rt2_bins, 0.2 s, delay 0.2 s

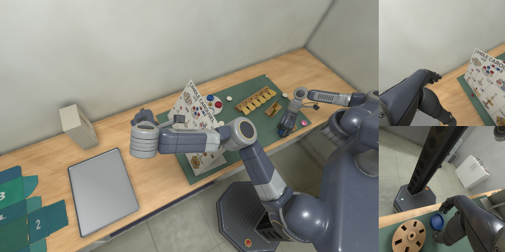R 225 -325 37, 0 0 -100, -37 93 0, 53, tips 15 13 124, 23 81 125, 6 81 125, -10 40 66, -22 39 60. L 602 289 388, 2 -23 -97, -93 35 -10, 96, tips 15 12 123, 21 -106 124, 4 -106 125, -13 -107 122, -28 -104 102. Base. Camera 297 474 981, 32 -40 -86, -74 -67 4

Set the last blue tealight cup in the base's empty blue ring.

0 128 128 128 128 128 128 116 128 128 128 128 128 128 128 128 128 128 128 128 128 128 128 128 128 128 128 128 128 0 128 128 128 128 128 128 128 128 128 128 128 128 128 128 128 128 128 128
